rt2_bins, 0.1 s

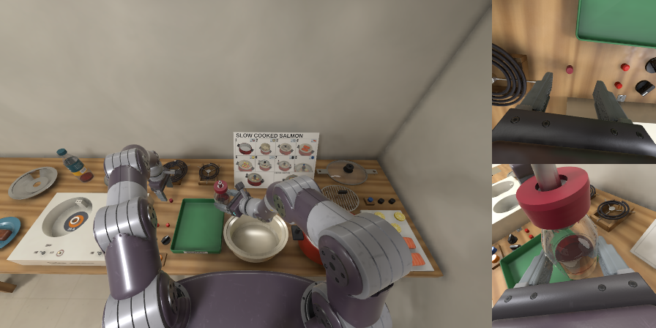R 465 96 163, 50 73 -46, 83 -56 0, 69. L 540 375 100, -1 -1 -100, -100 9 1, 67. Base. Head 0 49. Camera 22 2 890, 66 0 -75, 0 -100 0

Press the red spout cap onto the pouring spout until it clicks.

0 128 128 128 128 128 128 96 130 129 121 128 128 144 72 128 128 128 128 128
